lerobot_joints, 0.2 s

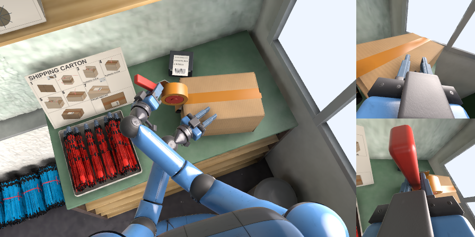R joints -44 37 75 -60 -85 19, 656 73 347, 79 -44 -42, -9 -77 63, 27. L joints -24 7 90 66 -37 -66, 567 -131 244, 53 -84 -14, -84 -54 0, 30. Torso joints 741. Base. Camera 104 64 1416, 37 -5 -93, -14 -99 0
{"right_j1.pos": -44.0, "right_j2.pos": 37.0, "right_j3.pos": 74.8, "right_j4.pos": -60.4, "right_j5.pos": -84.8, "right_j6.pos": 19.2, "right_grip.pos": 29, "left_j1.pos": -23.5, "left_j2.pos": 7.4, "left_j3.pos": 90.2, "left_j4.pos": 65.7, "left_j5.pos": -37.4, "left_j6.pos": -65.8, "left_grip.pos": 32, "t1.pos": 740.9, "forward.pos": 0.0, "left.pos": 0.0, "turn_left.pos": 0.0}

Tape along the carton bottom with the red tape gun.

{"right_j1.pos": -41.5, "right_j2.pos": 35.7, "right_j3.pos": 84.4, "right_j4.pos": -52.7, "right_j5.pos": -85.7, "right_j6.pos": 19.7, "right_grip.pos": 0, "left_j1.pos": -23.4, "left_j2.pos": 7.5, "left_j3.pos": 89.3, "left_j4.pos": 64.2, "left_j5.pos": -38.0, "left_j6.pos": -64.8, "left_grip.pos": 32, "t1.pos": 740.4, "forward.pos": 0.0, "left.pos": 0.0, "turn_left.pos": 0.0}
